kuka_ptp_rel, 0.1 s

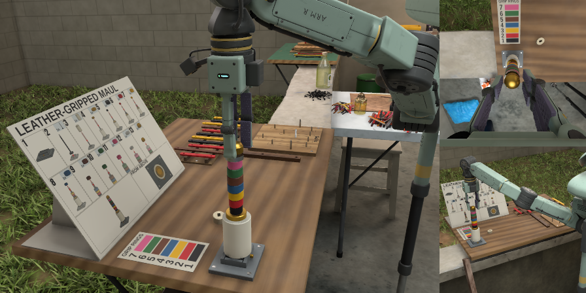R joints -64 119 86 48 69 112 31, 712 360 243, 0 0 -100, -35 -94 0, 38. Torso joints 607. Base. Camera 735 983 492, 0 -92 -38, -100 1 -4

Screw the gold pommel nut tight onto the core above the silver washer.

PTP_REL {A1 -0.30, A2 0.45, A3 0.69, A4 0.35, A5 -0.83, A6 -0.58, A7 -11.54}
